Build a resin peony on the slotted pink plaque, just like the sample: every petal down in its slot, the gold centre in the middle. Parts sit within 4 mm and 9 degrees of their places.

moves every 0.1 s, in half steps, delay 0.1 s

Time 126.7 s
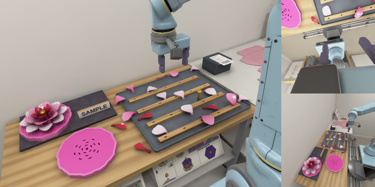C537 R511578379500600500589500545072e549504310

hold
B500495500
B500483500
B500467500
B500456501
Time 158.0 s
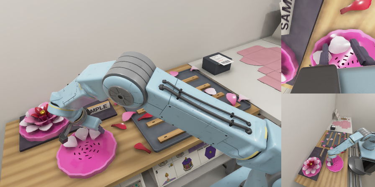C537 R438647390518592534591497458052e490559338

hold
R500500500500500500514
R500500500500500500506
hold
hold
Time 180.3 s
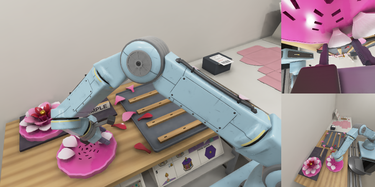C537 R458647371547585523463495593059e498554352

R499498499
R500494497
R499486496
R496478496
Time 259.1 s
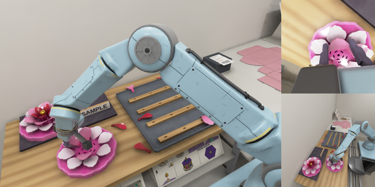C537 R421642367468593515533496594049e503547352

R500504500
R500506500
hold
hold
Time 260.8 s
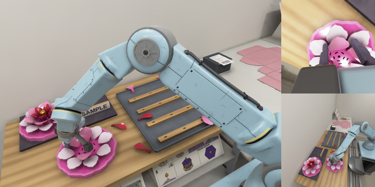C537 R421644367468593515533497594055e503548352

R500494497
R502486496
R503474494
R517462501499504499500
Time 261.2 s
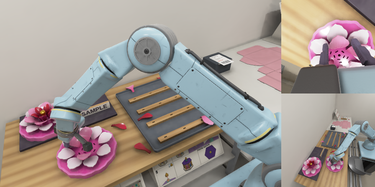C537 R421642366468593515534497594055e503547352

R539458510494510497500
R562462517490514495505
R582470525489518494500
R592480530489518494500
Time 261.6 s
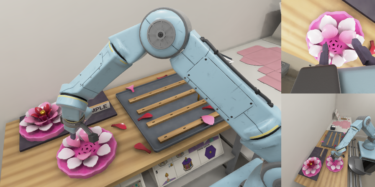C537 R431634369471595513541500591059e510540353

R599486534492516494497
R603488536492516494500
R602490534493514495500
R603492536495512494500
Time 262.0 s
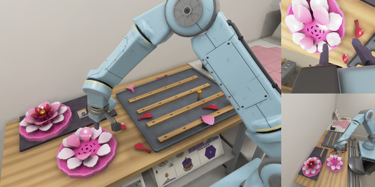C537 R453630376476597510553504585057e524530356

R602494537495512494500
R602494537494510497500e570476517
R602494537494510497500e571478516
R603494539496510496500e569480510
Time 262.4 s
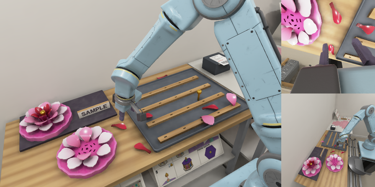C537 R476629384480598508560506580057e539523359

R602496537496510496500
R602496537496510496500
R602496537496510496500
R603498536496510496500
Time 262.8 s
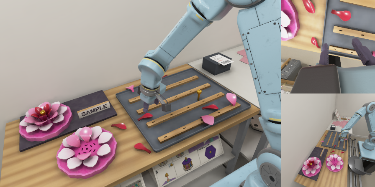C537 R498628392483598507566506575057e554519360

R602498537496510496500
R602498537495510494500
R602498537496512496500
R602500537497512494500
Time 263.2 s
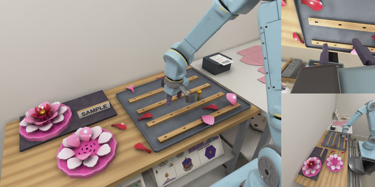C537 R521627400487599504572506569057e567517361

R603500536497510494500
R603500539496510496500
R603502539496512496500
R602504537496514493500
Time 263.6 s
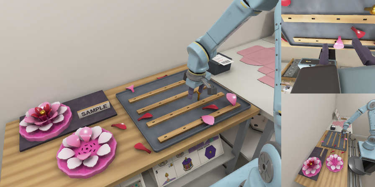C537 R543627408490599503578506563057e577516361

R603504536496514493500e545508511
R603506536496514493500
R600510536496516493500
R590512534496518493500
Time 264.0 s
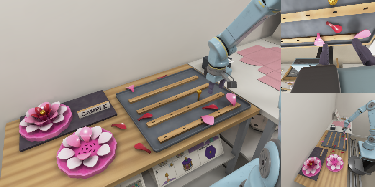C537 R568629417496600500585503552057e589519364

R581516529496518493500
R566520521496516493500
R543524515497510494500
R524522508
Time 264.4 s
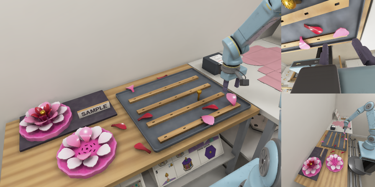C537 R582632421500600498590501543057e592522367

R510516505
R503510500
R500504500
hold
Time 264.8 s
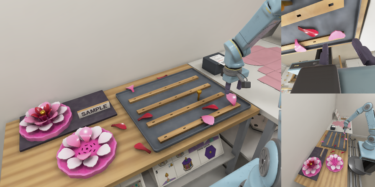C537 R584635422501600497591500542057e594524370

R500500500500502500500
hold
hold
R497514503501500499500
R496530504502502496500
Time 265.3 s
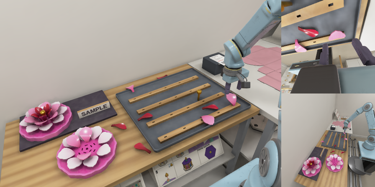C537 R584635422501600497591500541057e593524370

R496536504
R499532501
R503524500
R503518500
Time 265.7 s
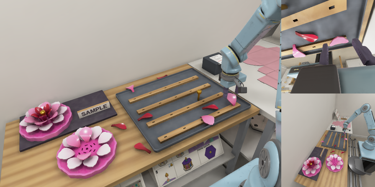C537 R583642423503600498591498541057e592527375

R501510499
R500504500
hold
R501500501500500500484
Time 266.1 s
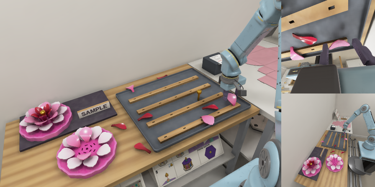C537 R584645423503600498591498541057e592528376

hold
hold
hold
R499498499
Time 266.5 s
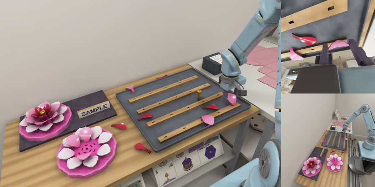C537 R584645423503600498591498541049e592528376

R499488499
R500474500500500500490
R500454500
R500444500
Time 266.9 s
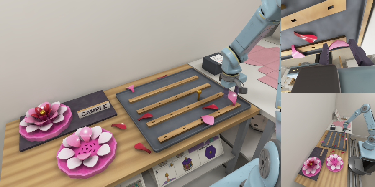C537 R584639423503600498591498541049e592525373

R500462500
R500488500
hold
hold
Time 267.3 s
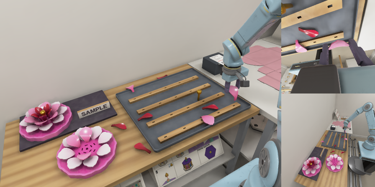C537 R584634423503600498591498541049e592523369

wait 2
R492486497500504500500
R482474495500508500500
R468472491500516500500
R452476486500526500500e477484481
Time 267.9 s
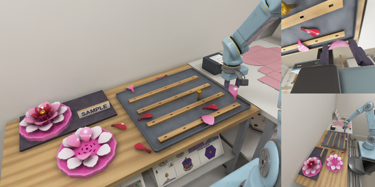C537 R581631422503600498593498536049e589521367

R433480480503532500500
R413482473503532500500
R401486471501530499500
R397488470500528500500
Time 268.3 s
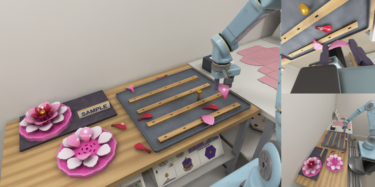C537 R568627418503600499599498517049e582518363

R397490470501526501500
R395494468501524501500
R394496470500522500500
R395498471500520500500
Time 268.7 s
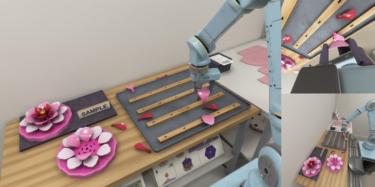C537 R545625411503600500600497496049e570516360

R397498470500520500500
R395498468501520501500
R395500468501520501500e450510499
R397502470501520501500e448514502
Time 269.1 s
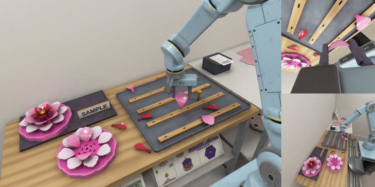C537 R522624405503600500598497481049e557517359

R397504470500520500500e442516499
R392504468500520500500e438520497
R395504468501520501500e438522497
R397506470501520501500e438524494
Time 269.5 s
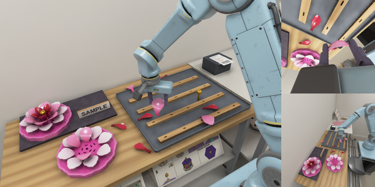C537 R496625397503600500593497464049e542522358

R397508470501520501500e432528494
R394512470503522500500e431532493
R397514470503524500500
R398516468501526501500
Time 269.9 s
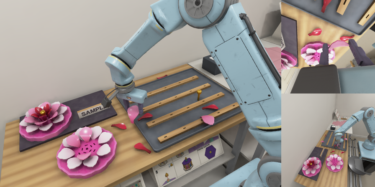C537 R476627392503600501587498451049e530527357

R399520470501528501500
R406524472501530501500
R423526478501530501500
R445526485501526501500
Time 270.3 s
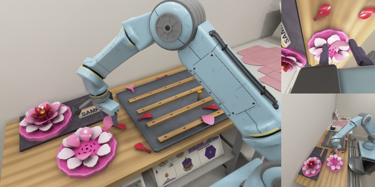C537 R454631385503600501574499433049e514537354

R464526490501520501500
R473528492501512501500
R486522497
R494514500500500500500
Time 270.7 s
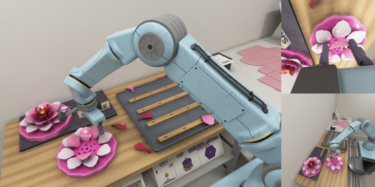C537 R445637383503600502563500422049e506543352

R500506500
hold
R500500500
hold
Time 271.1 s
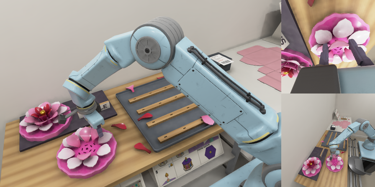C537 R444639382503600502563500422049e505545352

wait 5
R500506500
R501510499
R501512499
R500510500
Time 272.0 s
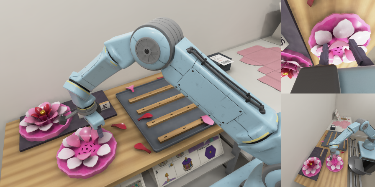C537 R444640382503600502563500422049e505545353

R500512500
R500512500
R500514500
R500514500
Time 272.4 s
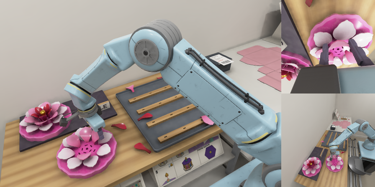C537 R444642382503600502563500422049e504546353

hold
hold
R500500500
hold
R500500500500500500514
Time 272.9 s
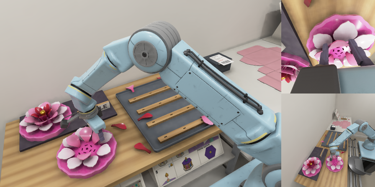C537 R444644382503600502563500422049e504547353

R500500500500500500506
hold
hold
hold
R499496501
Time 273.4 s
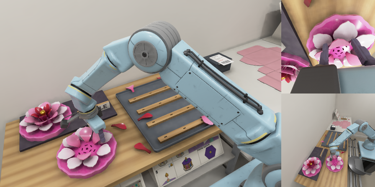C537 R444644382503600502563500422055e504547353

R497490503
R499480501
R501472501
R513464502497492500500
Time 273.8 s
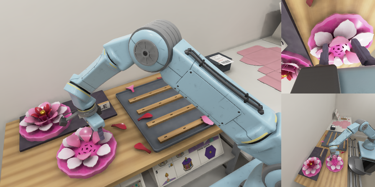C537 R444640383503600502563500422055e505546353

R527460503497482500504
R542466505497472500500
R555476504496466498500e549464518
R573484509496464498497
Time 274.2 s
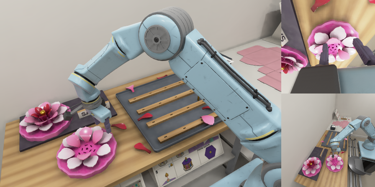C537 R451634383503600500575498434059e510540353

R589486511494464500500
R599488510494466500500
R606492512494466500500
R608494512496468498500
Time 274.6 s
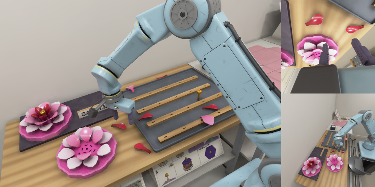C537 R471631385503600497590496456056e524531357

R611496512496470498500
R611498512494472500500
R608498512496472501500
R611500512496472501500e573476506
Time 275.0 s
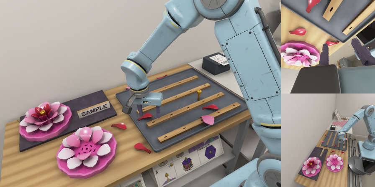C537 R495630388504600495597495478056e540523359

R610502511496472501500e571480506
R610504514496472501500e565484503
R610504511494470500500e564486502
R608506512494468500500
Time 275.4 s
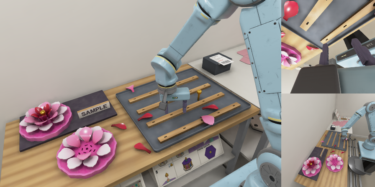C537 R519631390503600492600497500056e555518360

R608510512496466501500
R597512509496464501500
R585514507496464501500
R566516505494468503500
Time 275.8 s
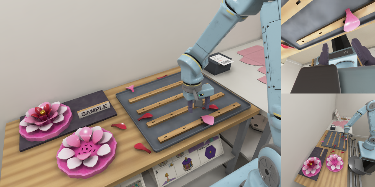C537 R541633392505599490596498526056e568516360

R551518502496472501500
R535522500499480501500
R525526501499488501500
R516522499
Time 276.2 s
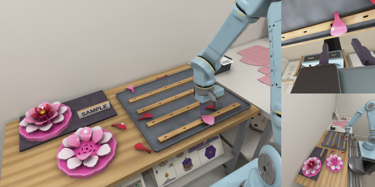C537 R552637393505599488590501544056e575518363

R507514499
R501506499
hold
hold
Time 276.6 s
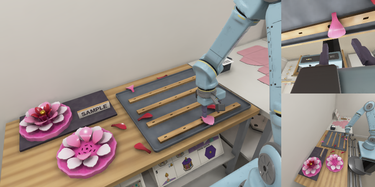C537 R553640392505599487590501544056e575519366

hold
R499516499502498496500
R499534499503498494500
R500538497
R503532497
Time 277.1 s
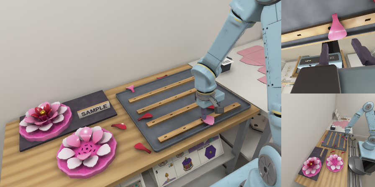C537 R553644392507599488589499545056e573521368

R503524497
R501518499
R501510499
R501504499
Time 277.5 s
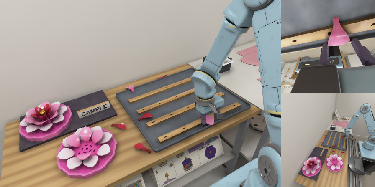C537 R553650392508599489589498545056e570524373

hold
hold
R501500501500500500485
hold
